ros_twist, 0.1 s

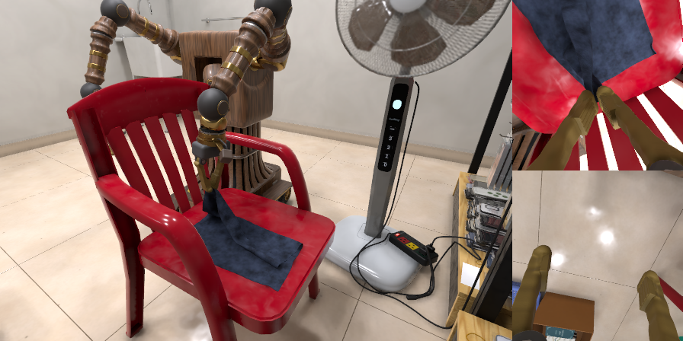R 475 -239 452, 0 0 -100, 0 100 0, 100. L 524 345 487, 7 -8 -99, 98 -18 8, 2. Camera 987 797 826, -75 -50 -42, -56 83 0

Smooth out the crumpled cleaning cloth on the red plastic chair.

right_twist: {linear: {x: 0.000, y: 0.000, z: 0.000}, angular: {x: 0.00, y: 0.00, z: 0.00}}
right_gripper: {position: 0.100}
left_twist: {linear: {x: -0.157, y: 0.033, z: -0.006}, angular: {x: 0.00, y: 0.25, z: -0.39}}
left_gripper: {position: 0.000}
